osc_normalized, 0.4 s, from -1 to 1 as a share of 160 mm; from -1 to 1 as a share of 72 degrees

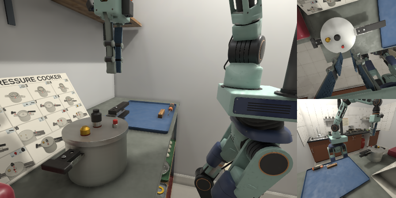R 447 304 1113, 1 0 -100, 1 -100 0, 27. Base. Camera 235 719 1124, 25 -94 -23, -97 -26 2

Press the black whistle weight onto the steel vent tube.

[-0.014, -0.008, 0.018, 0.000, 0.000, 0.000, 0.61, 0.000, 0.000, 0.000]
